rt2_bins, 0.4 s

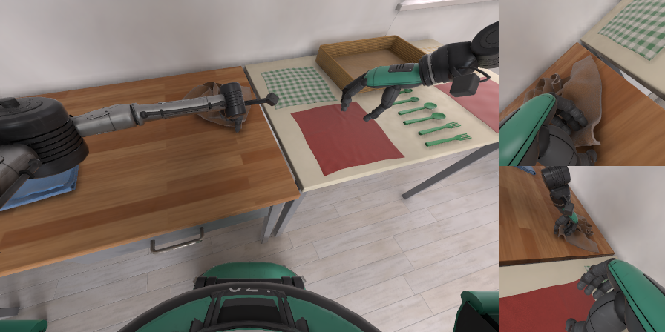R 516 -281 949, 7 11 -99, 55 83 13, 45, tips 15 17 124, 21 77 125, 4 77 126, -13 77 122, -28 79 109. L 610 45 817, 9 2 -100, -98 -18 -9, 36, tips 15 -21 124, 21 -72 125, 4 -73 125, -13 -73 122, -28 -75 110. Base. Head 0 49. Camera 136 0 1268, 55 0 -84, 0 -100 0

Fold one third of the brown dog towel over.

0 128 128 128 128 128 128 137 128 128 128 128 128 128 128 128 128 128 128 128 128 128 128 128 128 128 128 128 128 175 129 122 127 128 130 127 128 130 127 128 133 128 128 133 128 128 128 128 128 128
